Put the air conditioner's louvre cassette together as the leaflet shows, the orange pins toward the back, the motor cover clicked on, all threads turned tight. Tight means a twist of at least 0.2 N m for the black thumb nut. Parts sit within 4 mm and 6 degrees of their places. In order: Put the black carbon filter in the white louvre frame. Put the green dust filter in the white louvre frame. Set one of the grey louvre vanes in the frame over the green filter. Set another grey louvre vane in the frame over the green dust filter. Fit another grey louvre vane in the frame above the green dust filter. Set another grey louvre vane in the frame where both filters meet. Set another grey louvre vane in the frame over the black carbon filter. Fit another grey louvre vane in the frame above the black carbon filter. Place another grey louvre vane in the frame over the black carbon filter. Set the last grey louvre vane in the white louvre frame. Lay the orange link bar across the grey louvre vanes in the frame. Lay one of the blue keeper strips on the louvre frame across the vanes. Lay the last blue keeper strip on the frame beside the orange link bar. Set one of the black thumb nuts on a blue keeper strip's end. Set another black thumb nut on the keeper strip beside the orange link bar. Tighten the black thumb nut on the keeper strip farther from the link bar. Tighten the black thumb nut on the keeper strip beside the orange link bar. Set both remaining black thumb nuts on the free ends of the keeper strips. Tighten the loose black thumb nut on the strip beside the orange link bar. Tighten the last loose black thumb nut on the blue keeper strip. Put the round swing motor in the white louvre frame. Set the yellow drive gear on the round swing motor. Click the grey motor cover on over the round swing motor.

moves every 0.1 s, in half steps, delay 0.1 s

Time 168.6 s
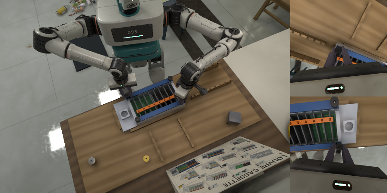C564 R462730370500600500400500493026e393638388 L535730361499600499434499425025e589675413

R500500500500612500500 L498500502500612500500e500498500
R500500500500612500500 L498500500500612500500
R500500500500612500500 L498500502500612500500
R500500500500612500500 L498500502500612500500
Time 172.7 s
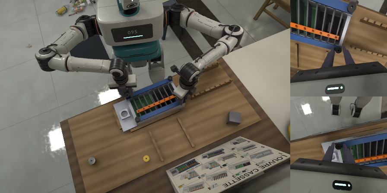C564 R462730370500600500599500516035e388657380 L535730361501600500559500581034e589671413

R500500500500388502500 L498500502500388502500
R500502500500396500486 L500500502500396500486
R500500500500436500500 L500500500500436500500
R500500502500478500500 L500500500500478500500
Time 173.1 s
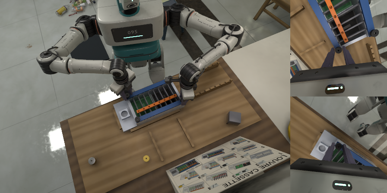C564 R462730370500600500559500581035e387661379 L535730361500600500486500599034e589670413

R500500500500496500500 L500500500500496500500
hold
hold
R500500500500508500500e500492502 L500500500500508500500
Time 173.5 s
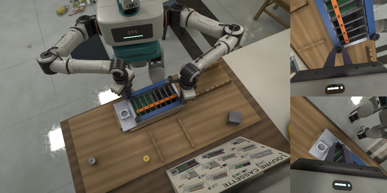C564 R462730370500600500556500583026e387662379 L535730361500600500481500598025e589670413

R500500500500548500500e502484504 L500500500500548500500
R500500500500590500500 L500500500500590500500
R500500500500608500500 L500500498500608500500e500500500
R502500500500610500500 L500500498500610500500
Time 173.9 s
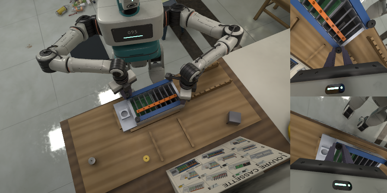C564 R462730370500600500586500550026e388659380 L535730361500600500526500596025e589671413

R502500500500612500500 L500500498500612500500
R500500500500612500500e502480506 L500500498500612500500
R500500500500612500500 L500500500500612500500
R500500500500612500500e503476508 L500500500500612500500e502500500
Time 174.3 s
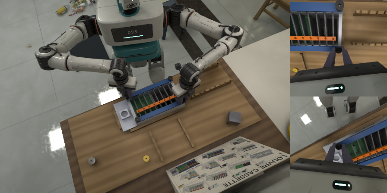C564 R462730370500600500595500469026e388656381 L535730361501600500589500545025e589672413

R500500500500612500500 L500500500500612500500
R500500498500612500500 L500500500500612500500
R500500498500612500500e505476508 L498500500500612500500
R500500498500612500500 L498500500500612500500
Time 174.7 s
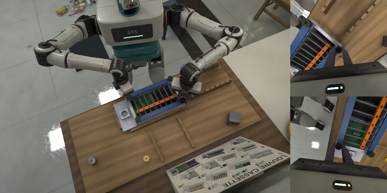C564 R462730370500600500540500408026e389651382 L535730361500600499593499463025e589673413

R500500500500612500500 L498500500500612500500e500500500
R500500500500612500500 L498500500500612500500
R500500500500612500500 L498500500500614500500
R500500500500612500500e511470513 L498500500500614500500
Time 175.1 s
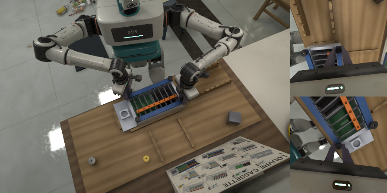C564 R462730370500600500458500409026e390646384 L535730361500600499534499406025e589673413

R500500500500612500500 L498500500500612500500
R498500500500604502500 L498500500500604500500e500500500
R498500500500566502500 L498500500500566500500
R498500500500524500500
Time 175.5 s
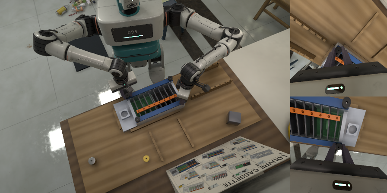C564 R462730370500600500406500465026e392640387 L535730361499600499458499409025e589675413

hold
hold
R498500500500546500500 L498500502500546500500
R500500500500594500500e515472515 L498500502500594500500
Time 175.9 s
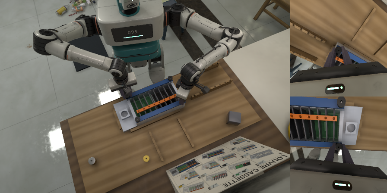C564 R462730370500600500404500473026e392640387 L535730361499600499450499413025e589674413

R500500500500610500500 L498500502500612500500
R500500500500612500500 L498500500500612500500
R500500500500612502500 L498500500500612500500e498500498
R500500500500612502500 L498500500500612500500
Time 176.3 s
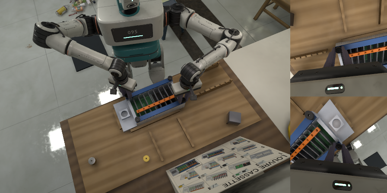C564 R462730370500600500415500553026e396633391 L535730361499600500402499478025e589676413

R500500502500612500500 L500500500500612500500
R500500502500604500500e530466528 L500500500500604500500
R500500502500564500500 L500500500500566500500
R500500502500522502500
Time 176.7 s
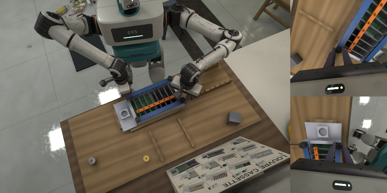C564 R462730370500600500477500597026e401626396 L535730361499600500415499553025e589677412

hold
R500500500500500500500
hold
hold
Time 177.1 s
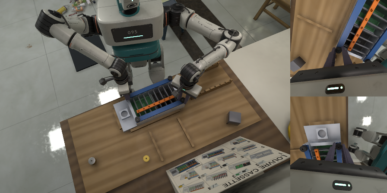C564 R462730370500600500481500598026e403625397 L535730361499600500417499556025e589677412

R500500500500500500510 L500500500500500500510
R500500500500500500509 L500500500500500500509
hold
hold
